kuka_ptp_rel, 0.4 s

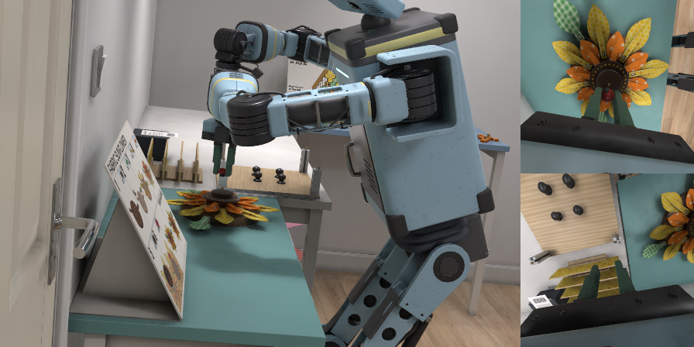R joints 122 73 -98 120 -86 90 -132, 404 -355 202, 0 0 -100, 1 100 0, 28. L joints 96 4 -84 95 75 -95 157, 405 -60 117, 0 -1 -100, -93 38 -1, 21. Torso joints 451. Base. Camera 513 1969 587, -10 -97 -22, -99 7 11

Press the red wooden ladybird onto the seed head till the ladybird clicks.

L: PTP_REL {A1 -0.44, A2 -0.07, A3 -0.34, A4 0.56, A5 -0.42, A6 0.16, A7 0.65}
L: GRIP(9.7)
